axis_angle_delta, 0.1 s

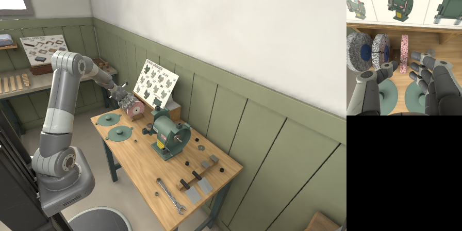R 583 432 163, 55 1 -84, 2 -100 0, 31, tips 0 -29 175, 30 25 178, 0 26 178, -30 25 178. Base. Camera 125 -645 882, 52 62 -58, 79 -61 5

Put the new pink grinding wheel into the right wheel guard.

position: 0.9 0.0 -1.2; rotation: 0.02 0.69 -0.72 0.7; gripper: 2.1; thumb: 0.0 1.0 -0.3; index: 0.0 -0.6 -0.2; middle: 0.0 -0.6 -0.1; ring: 0.0 -0.5 -0.1
base: 0.0 0.0 0.0
